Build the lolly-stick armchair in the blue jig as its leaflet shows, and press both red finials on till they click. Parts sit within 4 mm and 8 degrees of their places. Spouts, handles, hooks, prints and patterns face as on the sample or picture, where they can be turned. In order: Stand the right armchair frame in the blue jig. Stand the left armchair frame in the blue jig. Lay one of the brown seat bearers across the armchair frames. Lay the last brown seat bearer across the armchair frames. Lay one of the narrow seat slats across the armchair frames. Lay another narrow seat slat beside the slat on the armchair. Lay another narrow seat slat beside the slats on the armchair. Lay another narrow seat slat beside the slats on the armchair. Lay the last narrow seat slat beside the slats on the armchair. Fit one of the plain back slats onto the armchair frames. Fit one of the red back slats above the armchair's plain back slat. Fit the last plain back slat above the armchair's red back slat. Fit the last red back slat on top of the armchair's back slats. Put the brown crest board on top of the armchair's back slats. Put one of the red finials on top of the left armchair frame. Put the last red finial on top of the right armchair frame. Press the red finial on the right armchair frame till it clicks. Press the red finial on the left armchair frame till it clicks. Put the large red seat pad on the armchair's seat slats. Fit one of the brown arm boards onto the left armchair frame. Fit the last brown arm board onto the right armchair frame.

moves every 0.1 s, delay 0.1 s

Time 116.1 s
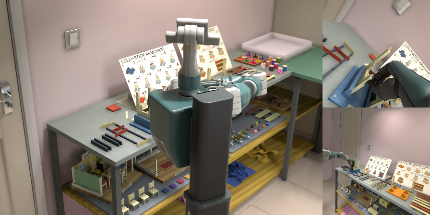C526 R495741736489595529426473561000t514541624i524554625m506553626r490543556l478542551e601690698

R500500498
R498501500
hold
hold
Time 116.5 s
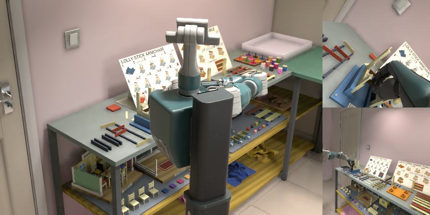C526 R495741735489595529426473561000t514541624i524554625m506553626r490543556l478542551e601691698

R500500499
hold
hold
hold
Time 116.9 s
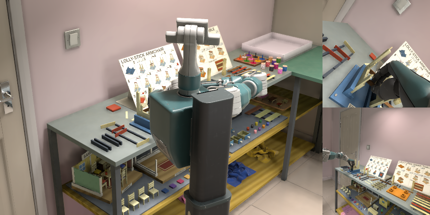C526 R495741736489595529426473561000t514541624i524554625m506553626r490543556l478542551e601691698

R499500499499500499500
R499501499498500498500
R498502499497500496500
R498502500496500495500
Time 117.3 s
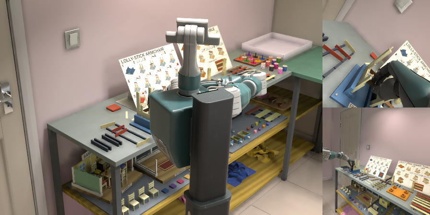C526 R495742736491596527425475562000t514541624i524554625m506553626r490543556l478542551e600690698

R498503501495500494500e490491506
R499503500495500494500
R499503500497501496500
R499504499498500498500
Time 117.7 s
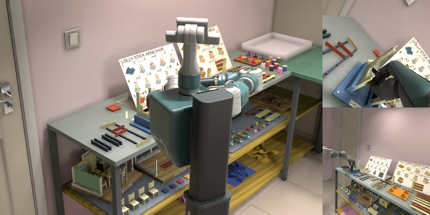C526 R495743736499598521424486563000t514541624i524554625m506553626r490543556l478542551e596688700

R499502499499500499500
hold
hold
hold
Rt500508498i499496499m500496498
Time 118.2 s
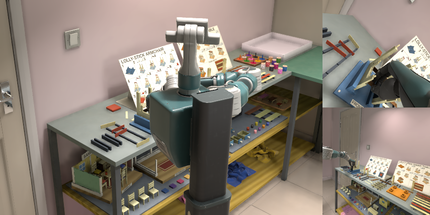C526 R495744736500598519424488564000t514541624i524554625m506553626r490543556l478542551e595688701

Rt500501500i500499500m500499500
Rt500499500i500501500m500501500
Rt500499500i500502500m500502500
Rt500499499i500503499m500502499
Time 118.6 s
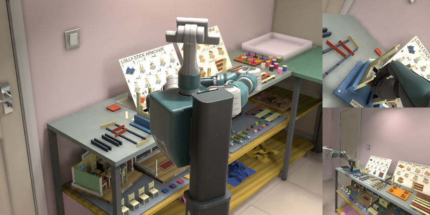C526 R495744736500598519424488564000t514539625i524555625m506554626r490543556l478542551e595688701

Rt500498500i500503500m500503500
Rt500493500i500506500m500507500r500498504l501498502
Rt501494500i500504501m500506500r500499503l500499502
Ri500502500r500498507l500499504
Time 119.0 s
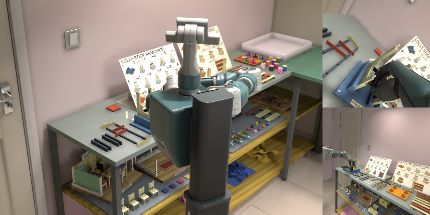C526 R495744736500598519424488564007t514537625i524559625m506558626r490542556l478542551e595688701

Rr500500504l500499503
Rr500500503l501498504
R500499499r500500502l501499503
R500497498l501499504
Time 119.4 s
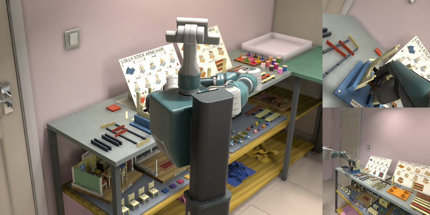C526 R495744736500598519424488564013t515533624i524561625m506562626r490541562l478540556e595688701

R500494498r500500502l500500502
R500489497r500500502l500500502
R502483496
R503479495r500499501
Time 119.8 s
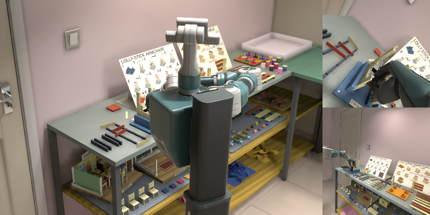C526 R495742736500598519424487563013t515533624i524561625m506562626r490541565l479539559e596687701

R504479494
R504483494
R503489495
R501493497
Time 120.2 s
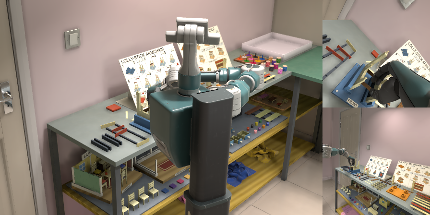C526 R497734734500598519424487563013t515533624i524561625m506562626r490540566l479539560e598684700

hold
hold
hold
Rt500498500i500503501m500499499
Rt499489502i499514503m500493494
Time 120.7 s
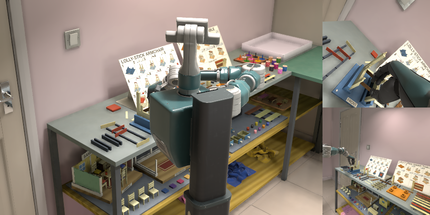C526 R497732734500598519424488564013t515533624i524561625m506562626r490540566l479539560e598683700

Rt500474502i499529502m499482476
Rt501465500i496535499m500483461
Rt501467497i493529496m500491463
Ri494516496m501500476
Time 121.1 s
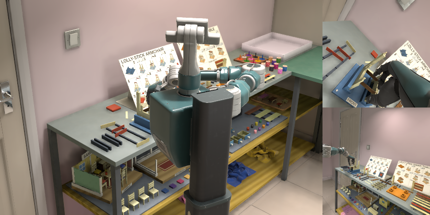C526 R497732734500598519424488564043t515508627i522589628m505544600r490540566l479539560e598683700

Ri496506498m501501489
hold
Rm500500498
Rt500502501i500499500
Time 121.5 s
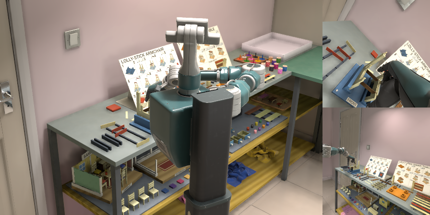C526 R497732734500598519424488564071t515488623i516605624m506543575r490540566l479539560e598683700

R502499500t500510501i500494501
R506498503t500515501i499489501
R513497508499500500500i499486497
R519495512498501500500i500487492
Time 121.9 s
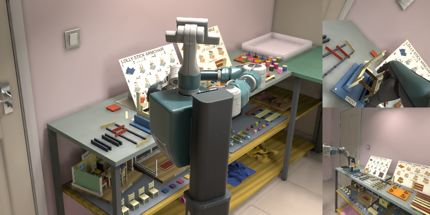C526 R499732735500598519424488563056t515499625i515595625m506543574r490540566l479539560e599683699

R527495518498501500500i501487485
R534498523498501500500t500500497i501489486
R538503526497501501500t500504493i501490491e523495485
R540509527497501501500t500510485i501490497
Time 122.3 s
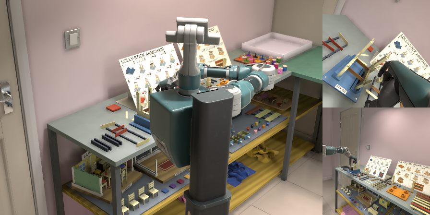C526 R512731743500599516425490565040t516505624i516577609m506543574r490540566l479539560e607682695

R540512528497501500500t500511484i501489500
R540515528497502500500t501510489i501495500
R540515528497502500500t501509495i501496500
R541516528497501500500t501510499
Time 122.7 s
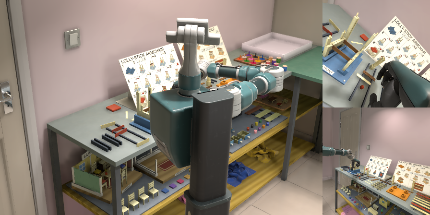C526 R529737756500599511426493567022t516518607i517567608m506543574r490540566l479539560e615681689

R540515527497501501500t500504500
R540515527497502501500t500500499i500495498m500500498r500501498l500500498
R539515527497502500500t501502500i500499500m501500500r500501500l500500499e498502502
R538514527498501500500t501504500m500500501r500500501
